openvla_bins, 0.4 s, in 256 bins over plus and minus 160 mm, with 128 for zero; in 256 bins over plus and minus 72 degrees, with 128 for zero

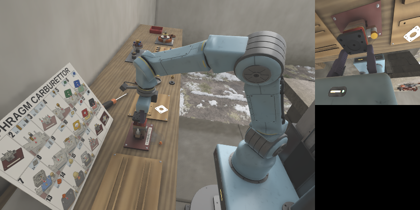R -50 24 727, -9 79 61, 13 -59 79, 50. Camera 579, 8 -79 -60

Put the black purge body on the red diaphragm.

129 130 128 128 128 128 159
